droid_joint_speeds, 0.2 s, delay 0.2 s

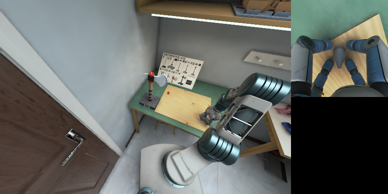R joints 66 -29 30 122 0 28 -115, 392 -348 30, 0 0 -100, 20 98 -1, 46, tips 0 -33 158, 33 0 157, 0 32 157, -32 0 157. Torso joints 585. Base. Camera 17 163 773, 64 0 -77, 0 -100 0

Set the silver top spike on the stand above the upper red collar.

[0.00, 0.00, 0.00, 0.00, 0.00, 0.00, 0.00, 0.87, 0.000, 0.038, 0.000, -0.031, 0.000, 0.000, 0.000, -0.031, 0.000, 0.028, 0.000, 0.000, 0.000, 0.000, 0.000, 0.00]
